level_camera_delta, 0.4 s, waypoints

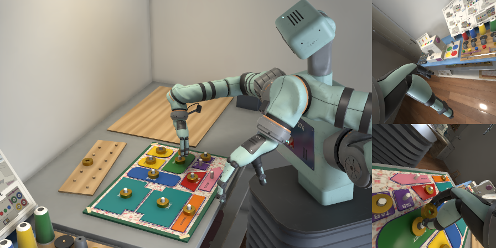R -8 814 1423, -1 100 0, 7 0 -100, 34, tips 12 15 104, 21 62 105, 6 62 105. L 108 491 716, 1 100 0, 87 0 49, 81, tips 13 10 103, 18 -89 104, 3 -90 105. Base. Camera 885, 0 44 90, 100 0 0

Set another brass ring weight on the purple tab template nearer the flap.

R563509493500466498485t502511498i499494499m500494498 L500500500 B500500500
